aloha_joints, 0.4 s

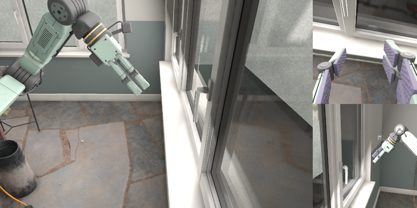R joints -84 99 46 108 84 92 -38, 686 202 1126, 63 -3 -77, 12 -98 13, 60. Torso joints 587. Camera 727 -340 1366, 1 87 -49, 100 -1 1
[-1.471, 1.733, 0.810, 1.876, 1.464, 1.611, -0.669, 0.50, 0.587]

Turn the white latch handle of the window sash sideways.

[-1.458, 1.610, 0.868, 1.783, 1.675, 1.389, -0.377, 0.50, 0.587]
